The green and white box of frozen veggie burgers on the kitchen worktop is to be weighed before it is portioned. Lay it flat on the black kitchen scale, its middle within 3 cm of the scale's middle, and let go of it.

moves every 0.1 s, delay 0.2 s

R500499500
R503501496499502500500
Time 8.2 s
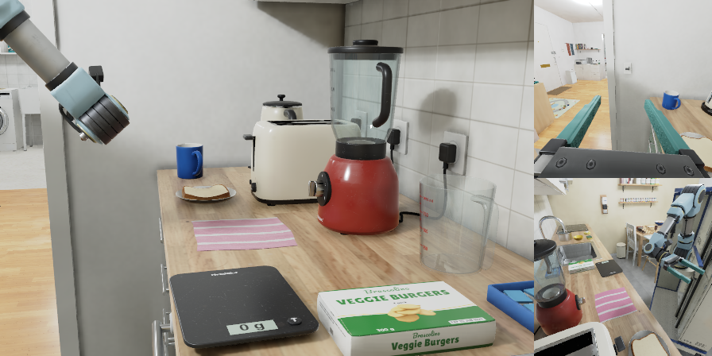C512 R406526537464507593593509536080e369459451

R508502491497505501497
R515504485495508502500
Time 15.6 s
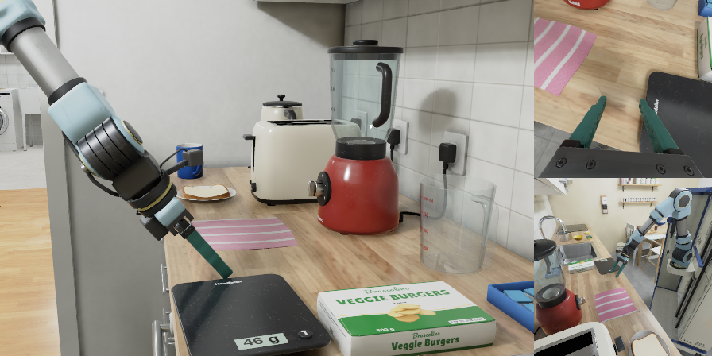C512 R481575449556579527543500410060e383463445

R508478497
R514484493
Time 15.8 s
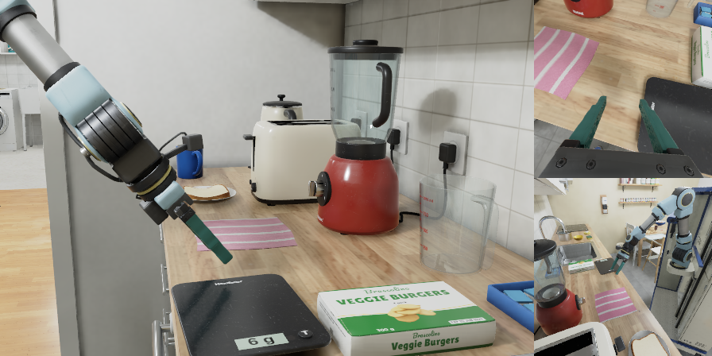C512 R481569449556579527543500410060e379461444

R524491485
R532495479500499499500
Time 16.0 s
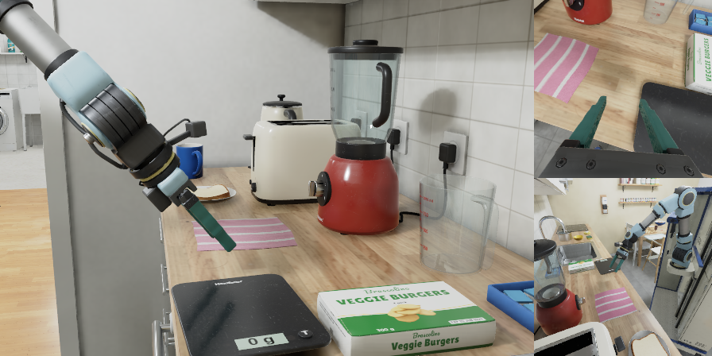C512 R483565449556579526543500410060e377461444

R540498473
R544498471501499499500
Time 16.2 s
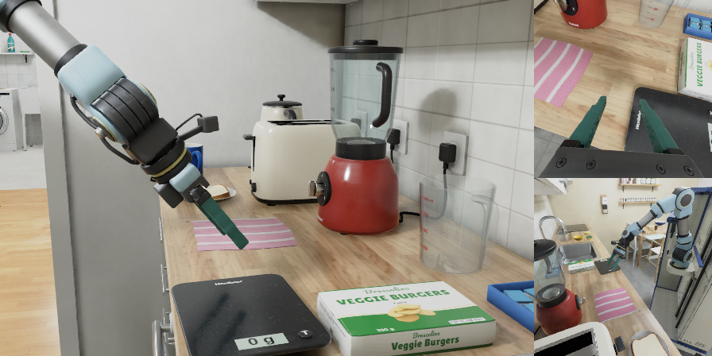C512 R489564445556579526543500410060e379462444

R546499470501499498500
R546499469
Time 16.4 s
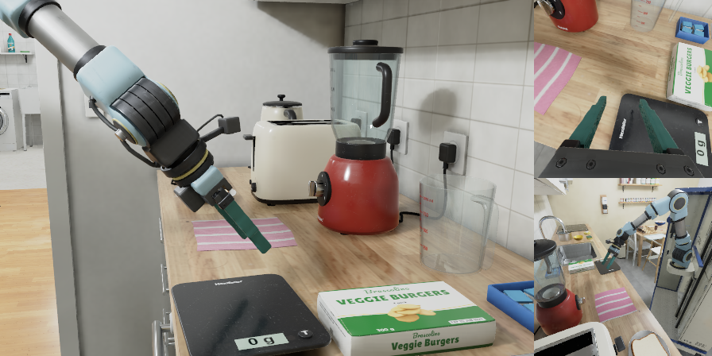C512 R498563439556578527544500410060e387465444

R546499469500499498500
R545498470
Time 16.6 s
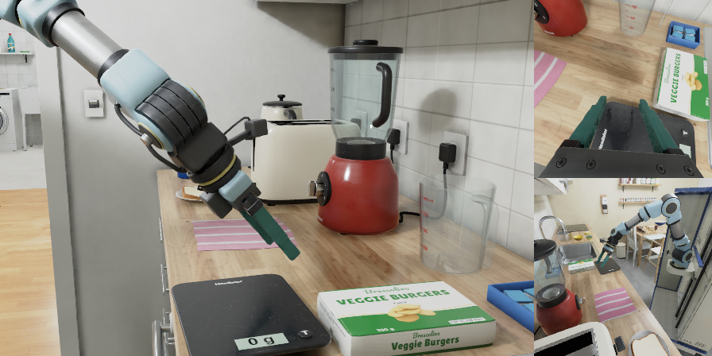C512 R508563432556578528544500410060e396470443

R545498470501499498500
R545499470e537535484
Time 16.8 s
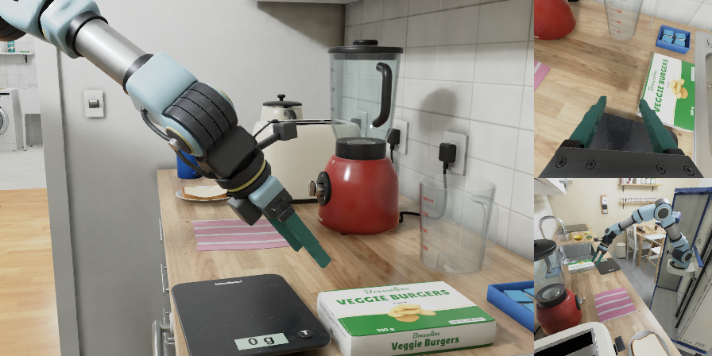C512 R518563426557577529545500411060e404475441

R543500471
R539501475501500498500
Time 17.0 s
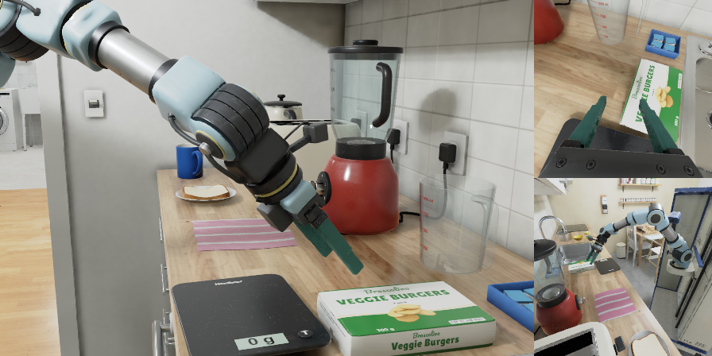C512 R527563419557577529546500411060e412482437

R529503480
R520508487
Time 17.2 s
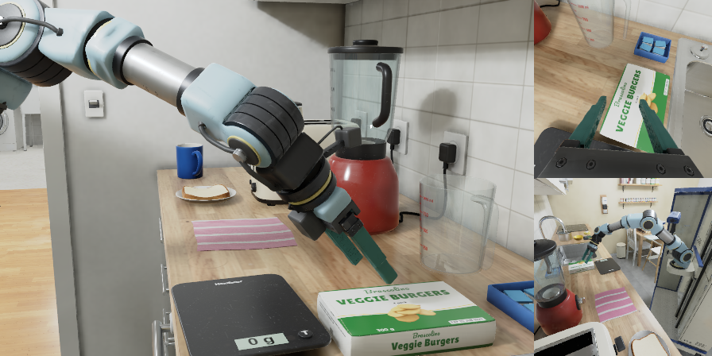C512 R536564413557577530546500411060e420490434

R512511493
R507513496
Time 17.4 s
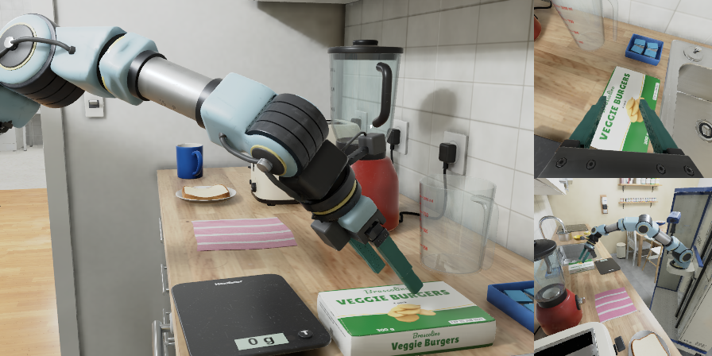C512 R542565409558576530546501411060e425497429

R503507498
hold
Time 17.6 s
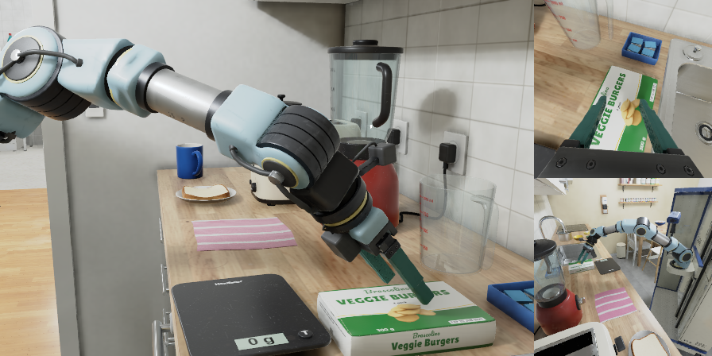C512 R544568408558576530546500411060e428501427

hold
R499499500
